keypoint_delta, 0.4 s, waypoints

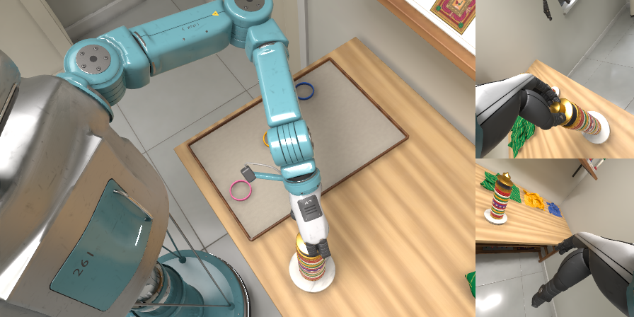R -99 813 -210, 0 100 0, 97 0 -24, 96, tips 15 -12 123, 21 106 124, 4 106 125. L 5 865 275, 0 100 0, -33 0 94, 20, tips 15 -29 124, 21 -64 125, 4 -64 124. Base. Camera 1119, -14 87 47, 99 15 0

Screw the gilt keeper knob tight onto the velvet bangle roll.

R501500500500501501499501498 L502506500522500485476500514t501482494i499513496m501505499 B499500500
